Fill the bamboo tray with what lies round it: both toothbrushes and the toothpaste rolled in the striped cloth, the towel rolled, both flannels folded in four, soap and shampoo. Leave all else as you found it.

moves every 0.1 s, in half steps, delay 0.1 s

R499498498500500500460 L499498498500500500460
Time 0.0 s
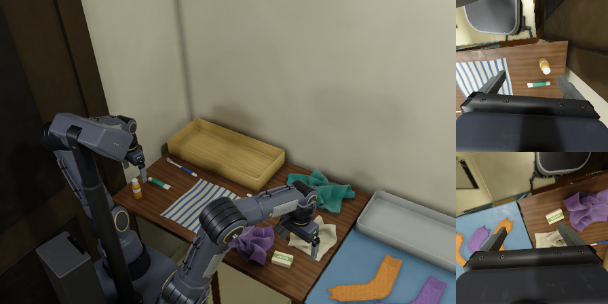C539 R541795496500600500430500571110e487708447 L394802600500600500430500571110e363707538

R497500499500500500460 L499498498500502500460
R498500501500498500460 L502500499500502500460
R496500505500494500460 L505500502500506500500
R496502509500490500460 L511502503500510500460
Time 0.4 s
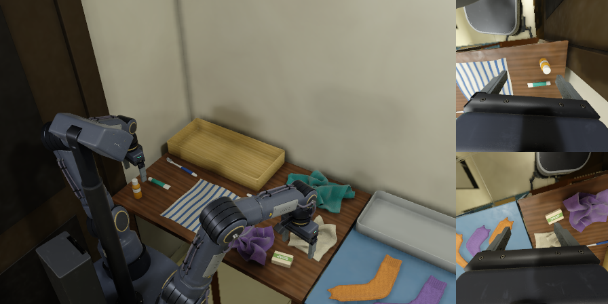C539 R541795496500600500429500570085e487708447 L394802600500600500430500572096e363707538

R493504513500488500463 L515502503500512500460
R492504518500484500500 L518502504502516499466
R491504521502480499500 L522502506502520499500
R488506525502478499500 L524504507500522500500
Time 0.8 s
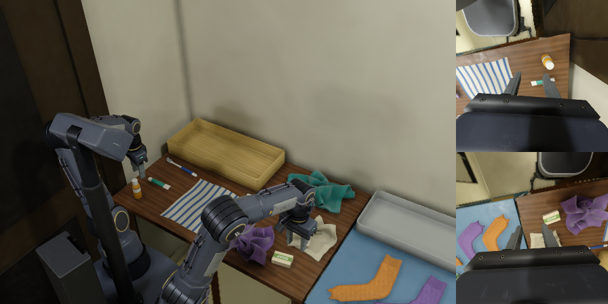C539 R540796500500600500422500563040e488709449 L397803601500600500438500579041e363707540

R488508527500476500500 L528504510500524500500
R487508530500474500500 L531504510500526500500
R488508532500472500500 L533504509500530500500
R485510536500470500500 L537504509500532500500
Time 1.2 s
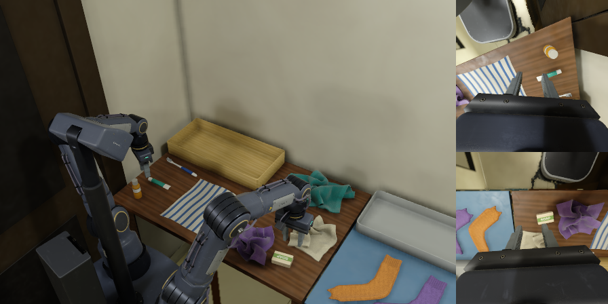C539 R538798506500600500412500548040e489709451 L404804603500600500453500589041e365708545

R486510537500468500500 L538506511500532500500
R485510538502466499500 L541506512500534500500
R486510540502466499500 L542506514502536499500
R484510541500466500500 L542506514502536499500
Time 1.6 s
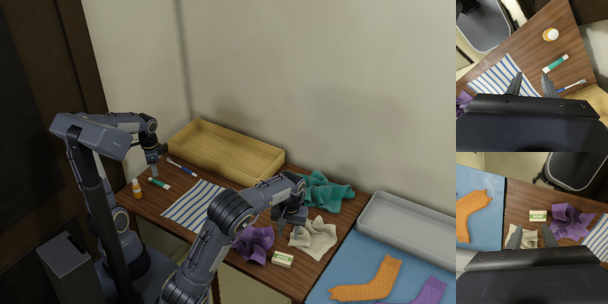C539 R535801514500600500404500526040e491710456 L412805606499600500476500597041e369709552

R483512544500464500500 L544506514499538498500
R483512544500462500500 L544506514499538498500
R483512544500462500500 L544506514500538500500
R482512542500464500500 L546506513502538499500
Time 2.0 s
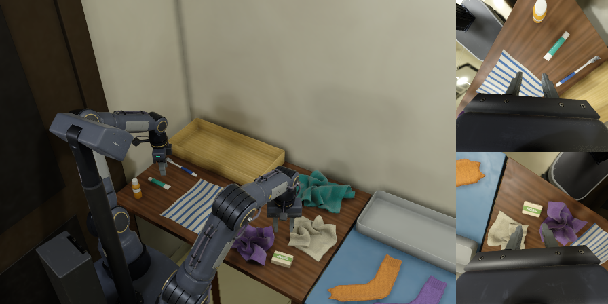C539 R532803523500600500400500500040e494712462 L421807610500600500503500600041e373711558

R484512541500464500500 L543506513500538500500
R484510541502464499500 L543506513500536500500
R484510541502464499500 L543506513500536500500
R484512541500466500500 L542506514502536499500
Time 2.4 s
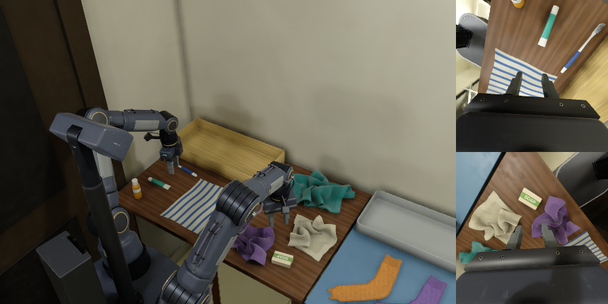C539 R528806532500600500403500474040e496714468 L431808613500600500530501595041e378714565

R486512540500468500500 L539506513502534499500
R486510537501468502500 L538506511500534500500
R487508535503470501500 L538504511500532500500
R488510532500470500500 L535504510502530499500
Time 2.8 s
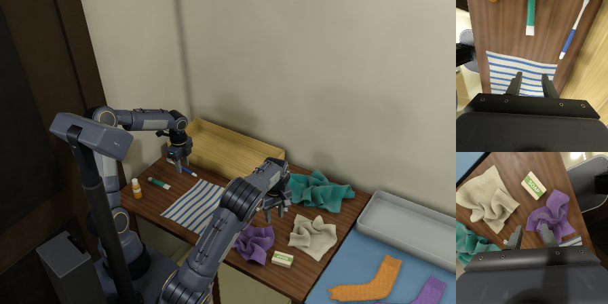C539 R525808541500600500412500452040e498717474 L439810616500600500553501585041e383717571

R487508530500472500500 L533504509502528499500
R488508527500474500500 L530504509500526500500
R491506525502478499500 L527502508500522500500
R491504521502482499500 L523502505500520500500
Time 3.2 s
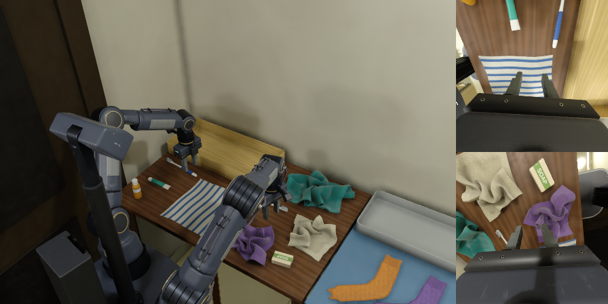C539 R523810547500600500423500436040e500720479 L446811618500600500569500573041e387721575

R492504518500484500500 L518502504500516500500
R493504516500486500500 L515502503500514500500
R494502510500490500500 L513500502502510499500
R497500506500494500500 L509498500502506499500
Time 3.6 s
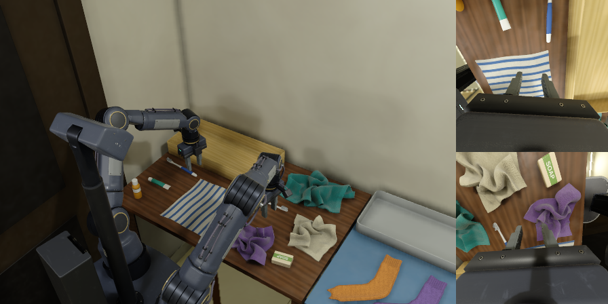C539 R522812551500600500431500427040e500722482 L450812619500600500577500564041e390723578

L504498500500504500500
R500500500502498499500
hold
R498498496
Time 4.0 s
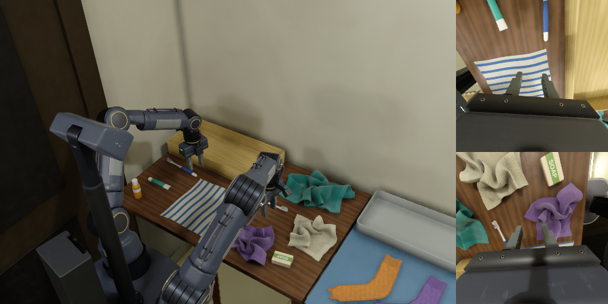C539 R522812552500600500433500426040e501722483 L451812620500600500578500562041e391724579

hold
hold
hold
L497498495
R498498496
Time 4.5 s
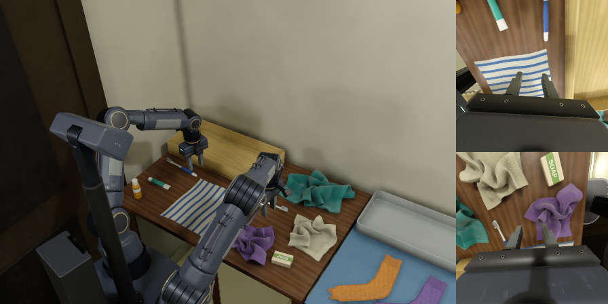C539 R521812552500600500433500426040e500722482 L451812620500600500578500563041e391724579

hold
hold
hold
B504501506
B514504521
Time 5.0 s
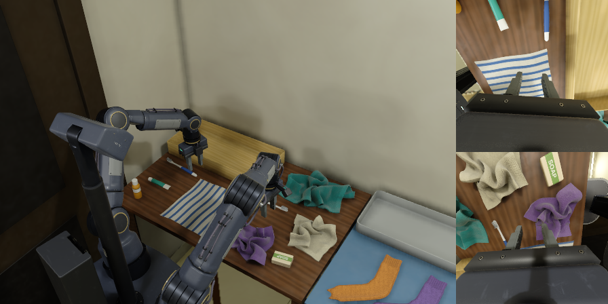C539 R521812552500600500433500426040e500722482 L451812619500600500578500563041e391723578

B526508539
L500502504 B534511552
B536512554
B530510546
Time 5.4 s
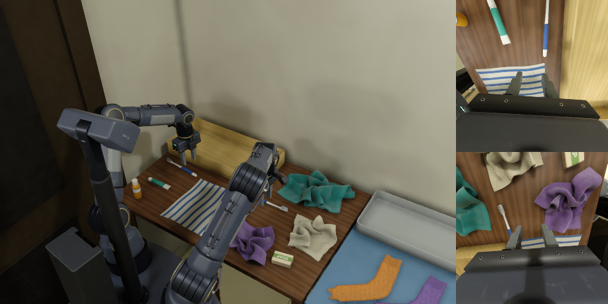C539 R518812571500600500440500420040e504722500 L441812631499600500572500570041e386723585

B519507530
hold
hold
hold
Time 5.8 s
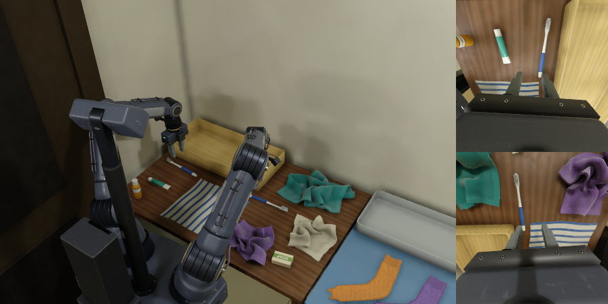C539 R512812590500600500448500414040e505722517 L430812642500600500565500576041e379723590

hold
hold
hold
hold
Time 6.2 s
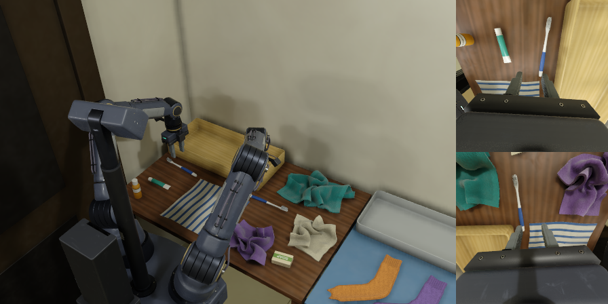C539 R512812589500600500448500415040e505722516 L431812642500600500565500576041e379723590

E499500
E486500
E463500
E440500
E433500
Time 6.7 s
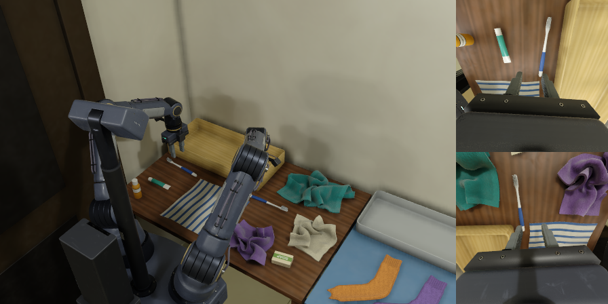C539 R512812589500600500448500415040e505722516 L431812642500600500565500576041e379723590

E449500
hold
hold
hold
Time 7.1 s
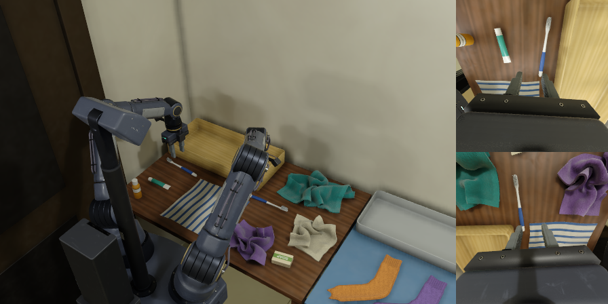C539 R513812589500600500448500415040e505722516 L431812642500600500565500576041e379723590

hold
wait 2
R501504502 L501504502
R505510504 L502510506
R508520509 L502520510
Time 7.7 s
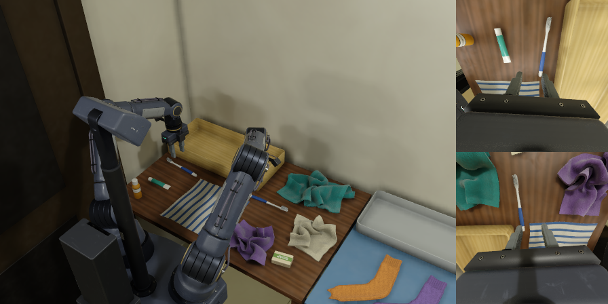C539 R513812589500600500448500415040e505722517 L431812642500600500565500576041e380723590

R512528514 L503528515
R513538518 L504536519
R515540519 L504538524
R514542517 L505540521
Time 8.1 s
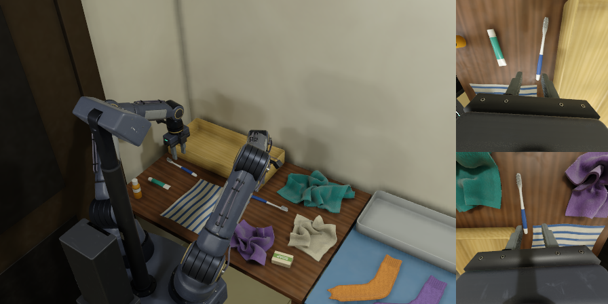C539 R515818592500600500448500415040e507726521 L432818645500600500565500576041e381727594

R513542515 L504542519502502499500
R509540513 L503540515
R507536510 L501536512
R505532504 L501532504
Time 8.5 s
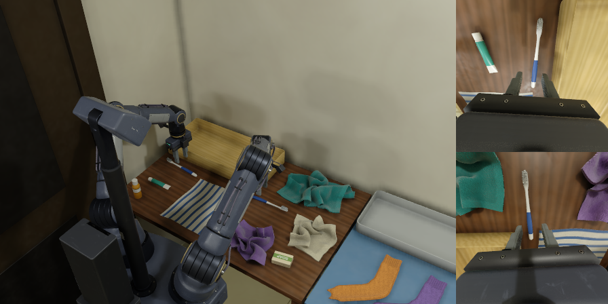C539 R517827596500600500448500415040e508731526 L432827650500600500566500576041e384732599

R503532501 L501530502
R502530499 L500530500
R500532500 L500530500
R500532500 L500532500
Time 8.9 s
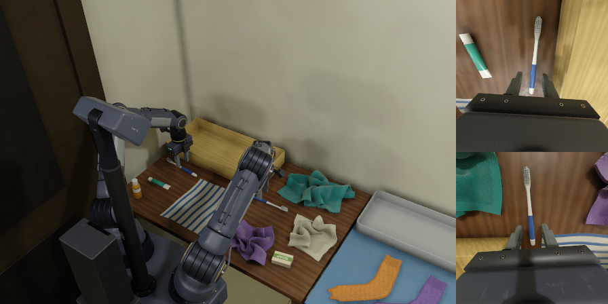C539 R518834597500600500448500415040e509735529 L433834651500600500566500575041e385735602

R500528500 L500528500
R502524499 L498524501
R501520497 L499520498
R499516498 L499516498
